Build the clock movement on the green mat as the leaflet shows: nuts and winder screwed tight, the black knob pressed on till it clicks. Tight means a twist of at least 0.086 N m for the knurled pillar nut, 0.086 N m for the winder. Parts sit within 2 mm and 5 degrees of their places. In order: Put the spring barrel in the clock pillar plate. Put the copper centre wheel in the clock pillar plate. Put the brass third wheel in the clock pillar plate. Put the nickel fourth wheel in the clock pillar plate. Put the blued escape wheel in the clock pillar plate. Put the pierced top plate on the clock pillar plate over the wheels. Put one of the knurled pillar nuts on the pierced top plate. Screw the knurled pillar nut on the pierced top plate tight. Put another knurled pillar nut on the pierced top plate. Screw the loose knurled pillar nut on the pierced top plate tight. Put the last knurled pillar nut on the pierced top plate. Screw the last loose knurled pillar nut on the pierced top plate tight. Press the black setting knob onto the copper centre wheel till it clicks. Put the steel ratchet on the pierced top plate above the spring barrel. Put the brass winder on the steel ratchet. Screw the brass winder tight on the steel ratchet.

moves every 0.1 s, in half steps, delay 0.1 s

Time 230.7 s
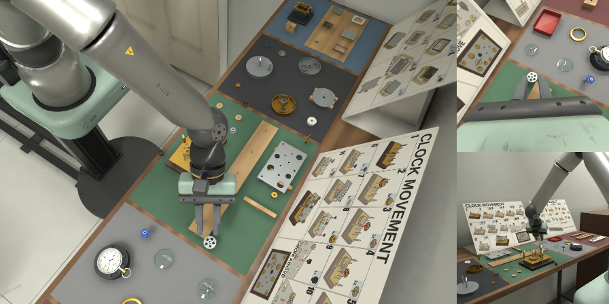C562 R488670292498576435400499501022e433557346

hold
hold
hold
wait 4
R500510494501500498494
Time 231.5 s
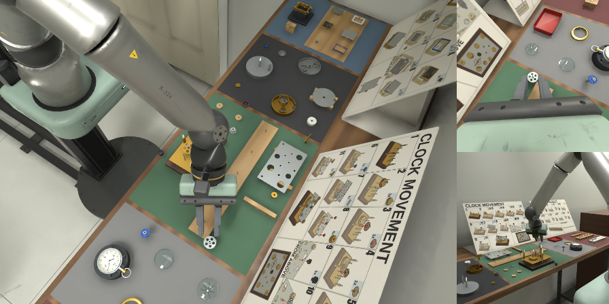C562 R489670292499576435400499501022e433557346

R500518485
R500520484
R502518486
R501516488
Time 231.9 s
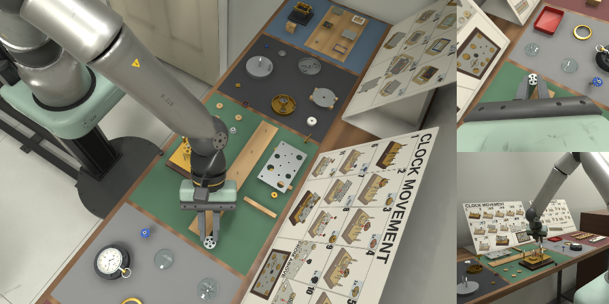C562 R489674289499576435400500501016e435560343

R499512489
R500506494
hold
hold
